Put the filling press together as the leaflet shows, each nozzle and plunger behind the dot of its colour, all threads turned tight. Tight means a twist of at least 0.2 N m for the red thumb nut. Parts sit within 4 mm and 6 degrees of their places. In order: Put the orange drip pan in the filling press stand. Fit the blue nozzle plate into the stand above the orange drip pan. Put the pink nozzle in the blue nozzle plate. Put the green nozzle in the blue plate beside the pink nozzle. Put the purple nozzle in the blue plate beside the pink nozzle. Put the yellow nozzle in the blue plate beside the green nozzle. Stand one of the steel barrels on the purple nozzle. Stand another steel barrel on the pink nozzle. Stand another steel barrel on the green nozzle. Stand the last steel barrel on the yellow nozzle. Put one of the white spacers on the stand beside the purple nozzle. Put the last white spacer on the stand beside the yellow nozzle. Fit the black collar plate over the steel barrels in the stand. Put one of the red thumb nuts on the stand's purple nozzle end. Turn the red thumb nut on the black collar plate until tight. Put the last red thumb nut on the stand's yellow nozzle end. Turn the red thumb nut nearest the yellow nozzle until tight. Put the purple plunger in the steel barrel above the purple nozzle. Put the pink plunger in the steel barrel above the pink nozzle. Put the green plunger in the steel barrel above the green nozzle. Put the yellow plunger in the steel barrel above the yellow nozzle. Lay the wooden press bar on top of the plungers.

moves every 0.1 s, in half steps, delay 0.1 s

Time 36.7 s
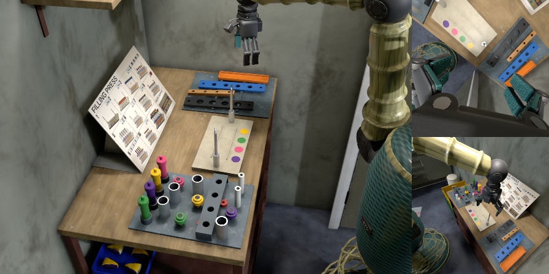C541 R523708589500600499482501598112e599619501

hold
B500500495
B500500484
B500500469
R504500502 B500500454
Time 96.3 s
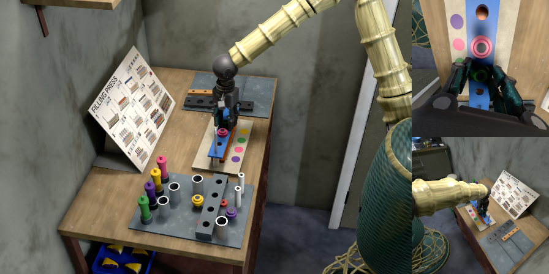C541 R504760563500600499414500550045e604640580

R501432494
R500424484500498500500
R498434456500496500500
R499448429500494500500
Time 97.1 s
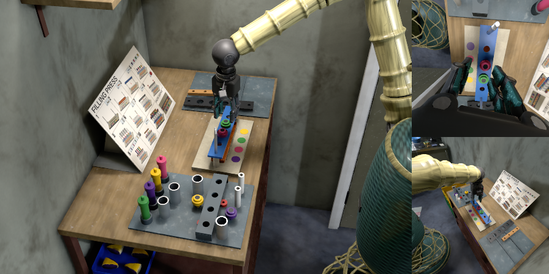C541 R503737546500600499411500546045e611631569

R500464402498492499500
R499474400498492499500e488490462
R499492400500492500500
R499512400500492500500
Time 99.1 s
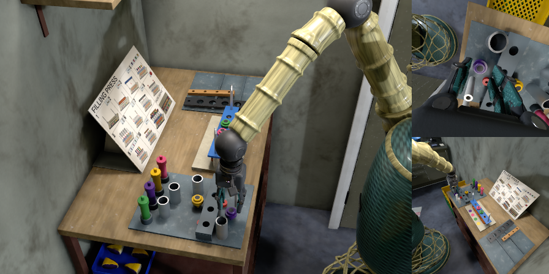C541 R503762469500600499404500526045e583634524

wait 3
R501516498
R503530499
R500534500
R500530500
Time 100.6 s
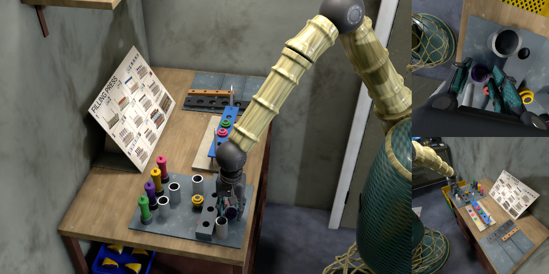C541 R504772470500600499404500526045e578637522

hold
hold
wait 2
R501472498
R500442500
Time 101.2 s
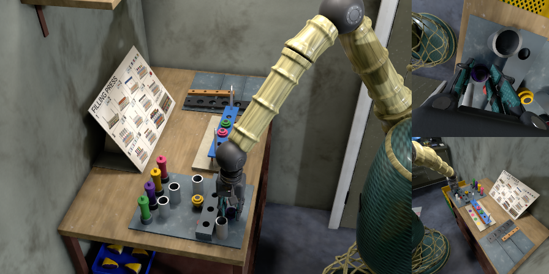C541 R504772470500600499403500525035e578637522

R500416504
R500402509
R497396523
R496402541
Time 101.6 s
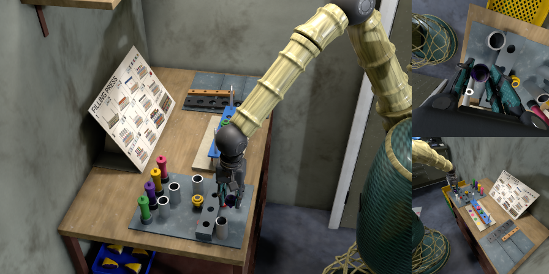C541 R503755471499600499403500525035e587632527

R493412560
R493424573
R492432582
R491438588
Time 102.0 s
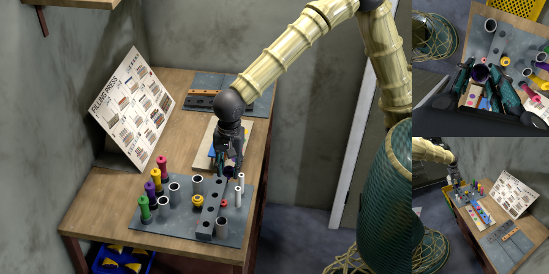C541 R502735483500600499403500525035e597628538

R490448595
R489458596
R489470596
R490480590
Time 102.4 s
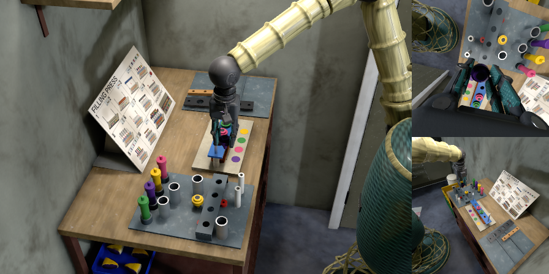C541 R500723504500600499403500525035e604628552

R493490573
R494498558
R494508558
R494518567
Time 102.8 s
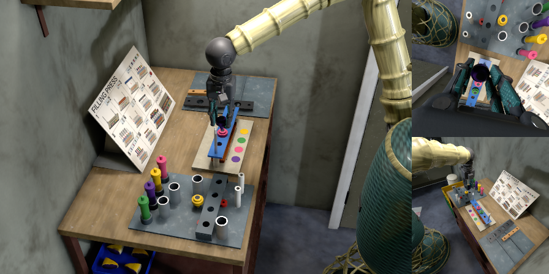C541 R499721519500600499403500525035e607630561

R494542571
R493568564
R494586542e477524531
R498592517e472522519
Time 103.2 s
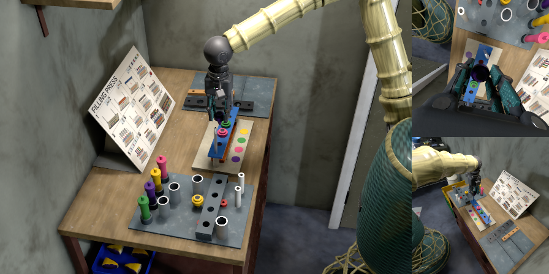C541 R497730536500600499403500525035e606634569

R500584504
R500564500
R501540498
R503524499
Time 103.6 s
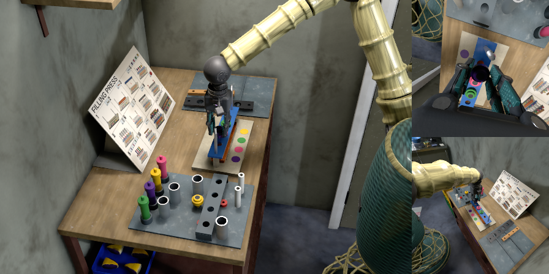C541 R497748538500600499403500525035e599638572

hold
R500502500
hold
hold
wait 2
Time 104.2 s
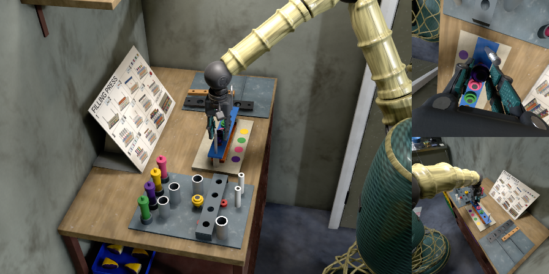C541 R497751538500600499403500525035e598638572

hold
R501520498
R501538498
R498538499
R501528498
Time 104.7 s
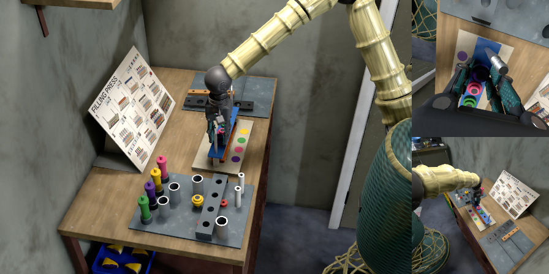C541 R497757538500600499403500525035e596639572

R502520496
R501512498
R500506500
hold
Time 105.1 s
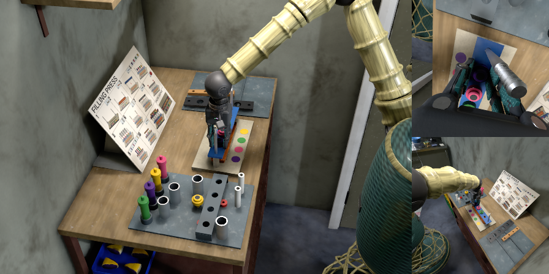C541 R497760538500600499403500525035e594640571

hold
R500500500
hold
hold
hold
R500500500500500500510
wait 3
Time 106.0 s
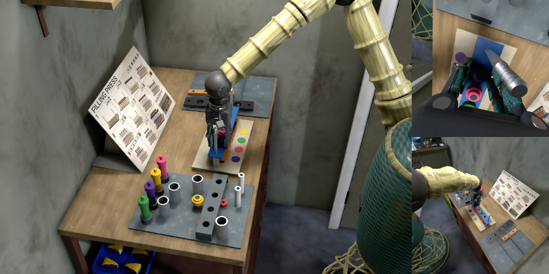C541 R497760538500600499403500525046e594640572

hold
hold
R501476498
R500448500
R501418498
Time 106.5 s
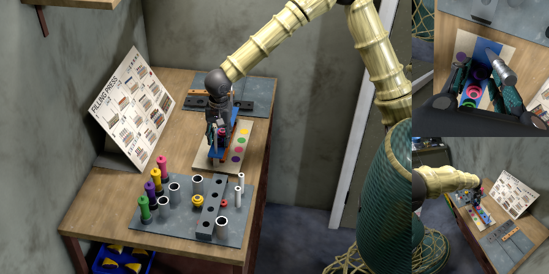C541 R497757538500600499403500525045e595640571

R498402495
R491404479
R480414460
R467438435
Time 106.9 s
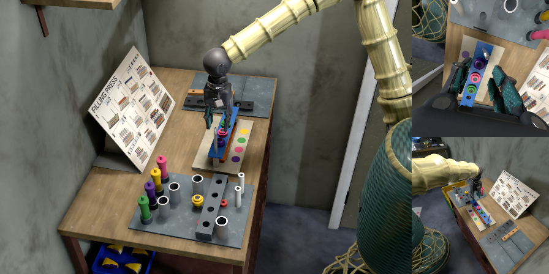C541 R496736535499600499403500525045e602636570

R459462415500500500504
R455494406
R456520408
R458544414
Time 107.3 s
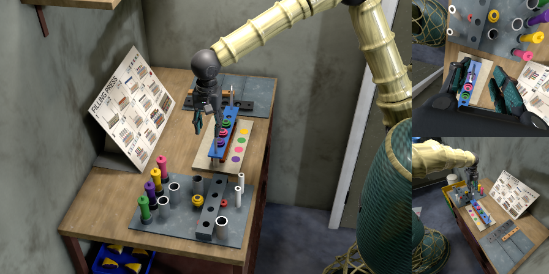C541 R487730517500600499403500526049e595634558

R462562423500500500500
R470574437
R476582451e445528471
R486574470e456526485
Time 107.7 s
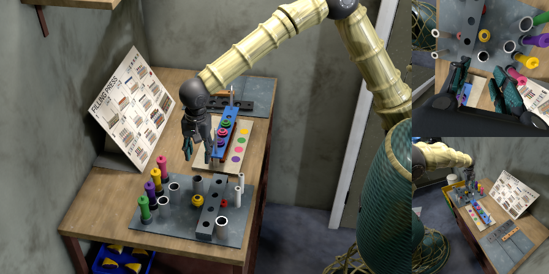C541 R479744501501600500403501526049e581638545

R494560486
R499540497
R501524498
R500512500
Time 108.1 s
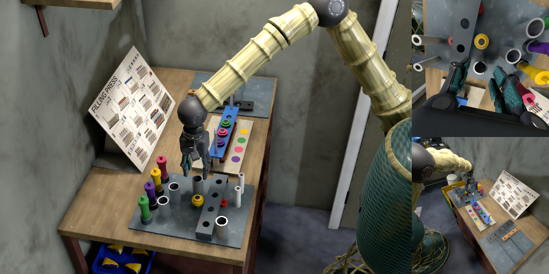C541 R478756498500600500403500526049e574643543

hold
hold
hold
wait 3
R502518501
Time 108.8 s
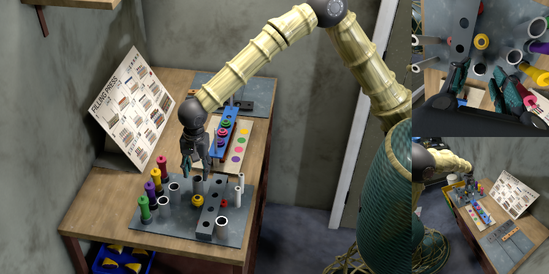C541 R478757498500600499403500526049e574643543

R502536501
R500540500
R501536498
R501528498
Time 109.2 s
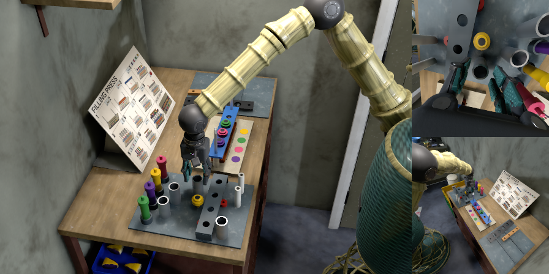C541 R478763498500600499403500526049e571645543

R500520500
R500514500
R500508500
hold
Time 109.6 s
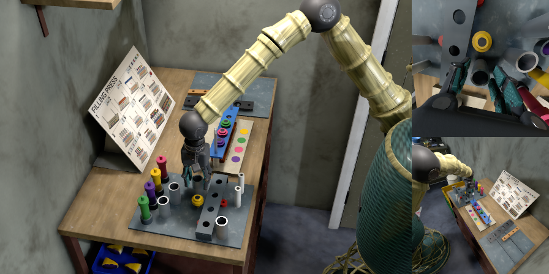C541 R478768498500600499403500526049e569646542

R500500500
R500500500500500500478
hold
hold
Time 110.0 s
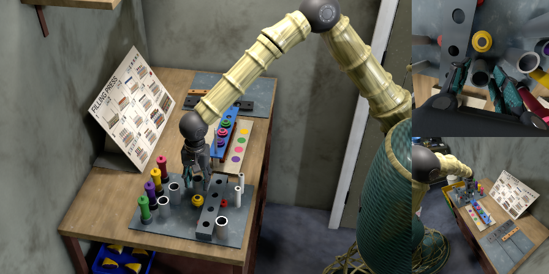C541 R478768498500600499403500526041e569646542

hold
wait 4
R497490505
R496482512
R496482512
